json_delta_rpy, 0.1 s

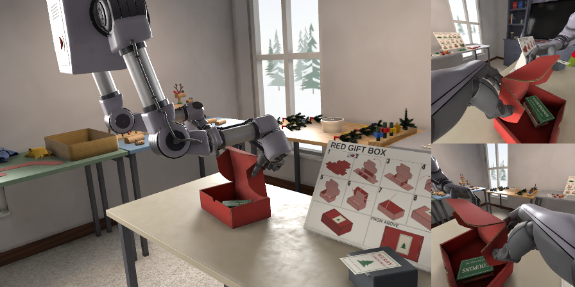R 466 -134 938, -18 62 -76, 86 47 18, 45, tips 15 16 124, 23 77 125, 5 77 125, -11 40 66, -27 37 59. L 466 72 938, -18 -62 -76, -86 47 -18, 46, tips 15 -16 125, 23 -77 126, 5 -77 126, -11 -40 66, -27 -38 60. Base. Camera -275 -1287 1366, 44 87 -23, 88 -47 -9

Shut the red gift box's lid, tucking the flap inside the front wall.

{"right": {"position": {"x": -7.1, "y": 0.0, "z": -2.8}, "rotation": {"roll": 0.0, "pitch": -4.2, "yaw": 0.0}}, "left": {"position": {"x": -7.5, "y": 0.0, "z": -3.3}, "rotation": {"roll": 0.1, "pitch": -4.2, "yaw": -0.1}, "grip": 0.47}}
